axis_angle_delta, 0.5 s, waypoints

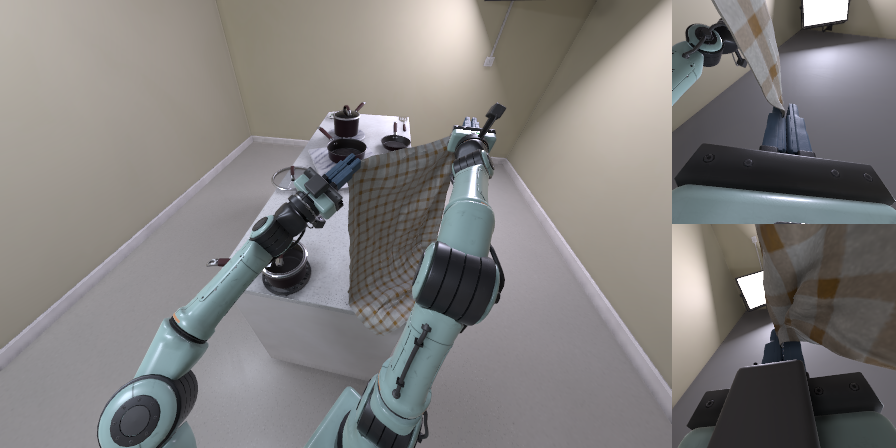R 161 -786 1391, 37 -92 9, 93 37 0, 6. L 270 -406 1386, -16 -91 39, 95 -3 32, 6. Camera 10 -61 1623, 48 -54 -69, -75 -67 0

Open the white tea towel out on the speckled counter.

right position: 5.2 -1.9 -1.5; rotation: 0.07 0.06 1.00 6.2; gripper: 0.6
left position: 5.2 -1.9 -1.4; rotation: 0.32 -0.36 0.88 9.3; gripper: 0.0
